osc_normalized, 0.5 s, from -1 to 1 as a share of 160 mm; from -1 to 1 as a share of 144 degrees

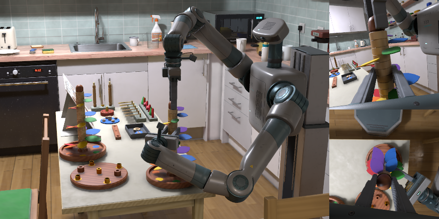R 530 105 333, 0 0 -100, 6 100 0, 36. L 532 105 222, -46 -89 0, -89 46 0, 39. Base. Camera 867 1934 868, -16 -95 -29, -99 16 0

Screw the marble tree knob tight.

[0.002, 0.003, 0.004, 0.002, 0.001, -0.290, 1.00, 0.000, 0.000, 0.000, 0.000, 0.000, 0.000, 0.58, 0.000, 0.000, 0.000]
